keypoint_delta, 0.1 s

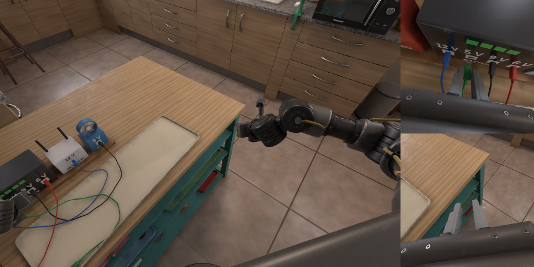R 169 569 511, -13 71 70, 98 0 18, 22. L -596 650 228, -49 78 39, 62 0 79, 16. Camera 712, 0 77 64, 100 0 0

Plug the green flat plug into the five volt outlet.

R500500500 L500500503489500487509500512
